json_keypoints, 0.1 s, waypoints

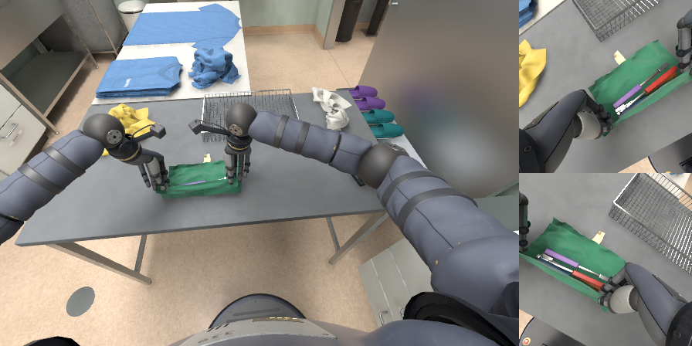R 499 42 896, -50 14 -85, 87 5 -50, 0, tips 14 40 125, 21 52 126, 4 51 125, -12 47 122, -28 49 109. L 493 236 896, -50 -15 -85, -87 4 50, 0, tips 14 -42 125, 23 -52 126, 3 -51 126, -13 -47 122, -28 -49 109. Base. Head -6 54. Camera 123 -7 1438, 58 -6 -81, -10 -99 0
{"right": {"points": [558.6, 24.4, 998.1, 490.1, 41.2, 900.5, 507.4, 42.1, 890.6], "thumb": [14.1, 40.1, 125.1], "index": [20.8, 52.0, 126.1], "middle": [4.3, 50.7, 125.4], "ring": [-12.2, 46.8, 121.7], "little": [-27.9, 49.2, 109.2]}, "left": {"points": [552.2, 254.6, 998.4, 484.0, 236.8, 900.8, 501.3, 236.0, 890.9], "thumb": [13.8, -42.1, 124.9], "index": [22.6, -51.8, 126.1], "middle": [3.3, -51.5, 125.9], "ring": [-12.6, -46.6, 121.8], "little": [-27.9, -49.2, 109.4]}, "base": [0.0, 0.0, 0.000], "head": [-0.102, 0.948]}

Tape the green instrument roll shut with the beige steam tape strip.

{"right": {"points": [579.0, 24.4, 991.0, 502.9, 40.7, 899.1, 519.3, 41.6, 887.8], "thumb": [15.8, 52.9, 121.0], "index": [19.9, 42.1, 123.2], "middle": [4.6, 47.1, 124.6], "ring": [-12.2, 47.5, 121.8], "little": [-27.8, 49.2, 109.2]}, "left": {"points": [571.5, 253.2, 990.5, 494.9, 236.2, 899.2, 511.2, 235.5, 887.8], "thumb": [15.8, -54.2, 120.9], "index": [20.7, -42.5, 123.0], "middle": [3.9, -47.9, 124.3], "little": [-27.8, -49.7, 109.3]}, "head": [-0.105, 0.947]}
